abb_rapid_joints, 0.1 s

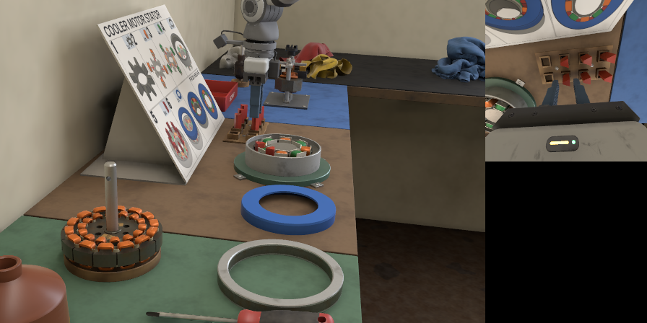R joints 42 57 67 0 56 -34, 566 -463 60, 0 -1 -100, -14 -99 1, 29. Torso joints 481. Camera 581 747 382, 1 -94 -34, -100 -2 5
MoveAbsJ [42.4,56.9,66.8,-0.2,55.9,-34.3], vmax, fine, tool0;
g_MoveTo 28.8;
Set_torso [480.8];

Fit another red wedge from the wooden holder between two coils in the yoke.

MoveAbsJ [42.5,57.3,67.2,-0.2,55.2,-34.9], vmax, fine, tool0;
g_MoveTo 7.8;
